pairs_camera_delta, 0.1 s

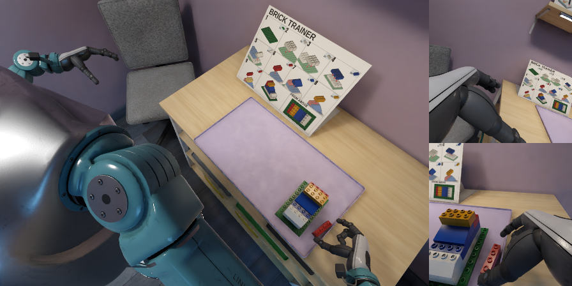R 338 258 636, -33 -12 94, 83 -51 22, 53, tips 15 0 125, 15 93 125, 7 43 74. L -381 -260 759, 87 46 16, -39 85 -34, 96, tips 15 12 123, 21 -106 124, 4 -106 125. Base. Camera 748, -5 -47 -88

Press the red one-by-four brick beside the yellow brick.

R: position x=-3 y=+3 z=+18 rotation rx=+0.0 ry=+0.1 rz=+0.1 grip=-1 thumb thumb_x=+0 thumb_y=+0 thumb_z=+0 index index_x=+0 index_y=+0 index_z=+0 middle middle_x=+0 middle_y=+0 middle_z=+0 | L: position x=+0 y=+0 z=+0 | base forward=+0 left=+0 turn_left=+0.0
